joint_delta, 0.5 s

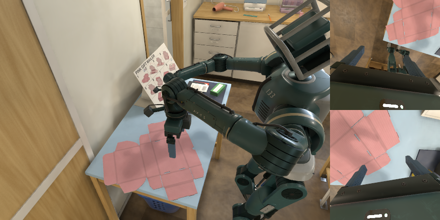R joints 77 21 -81 69 77 -89 34, 563 -116 137, 1 0 -100, 21 -98 0, 110. L joints -25 129 40 98 126 -93 31, 415 325 409, 0 0 -100, 0 -100 0, 110. Torso joints 455. Base. Camera 265 854 1019, 25 -72 -65, -96 -28 -6

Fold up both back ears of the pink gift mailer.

L535464458508478496494500 B500500500
